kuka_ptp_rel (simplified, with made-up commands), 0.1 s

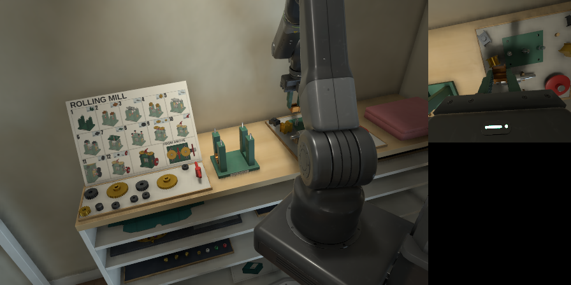R joints 44 41 89 2 41 -10, 394 -404 140, 12 -9 -99, -57 -82 0, 28. Torso joints 478. Camera -110 457 629, 63 -55 -55, -70 -71 -9

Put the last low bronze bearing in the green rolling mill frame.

PTP_REL {A1 -2.78, A2 -2.12, A3 2.94, A4 -0.42, A5 -0.80, A6 2.65}
GRIP(0.0)
